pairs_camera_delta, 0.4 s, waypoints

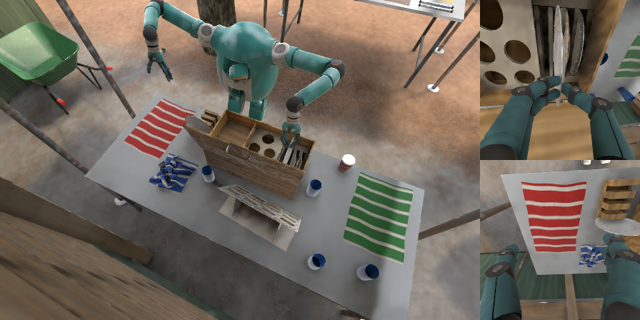R -475 -502 1470, -5 63 77, 90 36 -23, 126, tips 0 -75 146, 12 74 147, -12 74 147. L 250 -75 1263, 4 73 69, 89 28 -36, 0, tips 0 9 144, 12 -6 146, -12 -7 146. Base. Camera 1382, -3 -49 -87

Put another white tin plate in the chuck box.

R: position x=+0 y=+0 z=+0 | L: position x=+2 y=+29 z=+54 thumb thumb_x=+0 thumb_y=-25 thumb_z=-15 index index_x=+0 index_y=+22 index_z=-12 middle middle_x=+0 middle_y=+21 middle_z=-11
